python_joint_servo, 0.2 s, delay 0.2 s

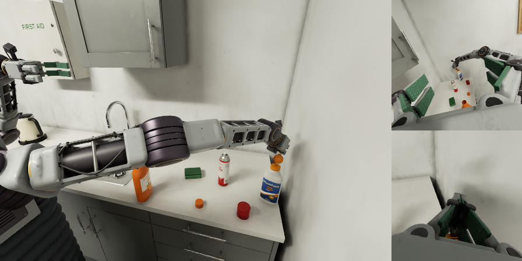R joints -57 114 21 41 -49 25 -3, 635 -941 1164, 63 -46 -62, -59 -81 0, 0. L joints 67 25 -31 132 -99 57 17, 358 -95 1514, 15 -99 -7, -99 -15 -1, 112. Torso joints 451. Camera -130 -743 1576, 87 25 -42, 27 -96 -1
right.servo_j([-0.993, 1.997, 0.359, 0.715, -0.856, 0.437, -0.051])
right.gripper.move(0.000)
left.servo_j([1.169, 0.438, -0.549, 2.306, -1.731, 0.988, 0.298])
left.gripper.move(0.112)
torso.move(0.451)

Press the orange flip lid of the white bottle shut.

right.servo_j([-0.830, 1.961, 0.223, 0.836, -0.958, 0.405, 0.038])
left.servo_j([1.169, 0.438, -0.548, 2.306, -1.731, 0.988, 0.297])
